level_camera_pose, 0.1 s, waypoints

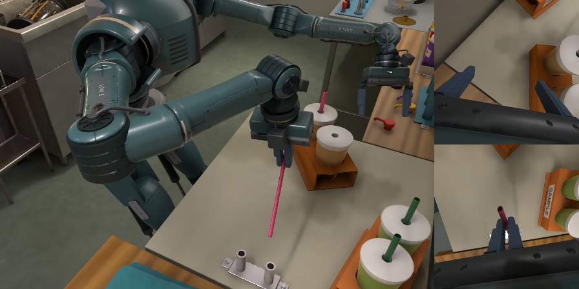R 138 517 580, 18 98 10, 92 -13 -37, 7. L 461 595 868, -3 82 -58, -100 -1 3, 110. Base. Camera 1531, 0 63 77, 100 0 0
R534629395518598510592487463007 L615649467497582442400499503110 B500500500

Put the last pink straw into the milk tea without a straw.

R543622406528592526588486455008 B499500500
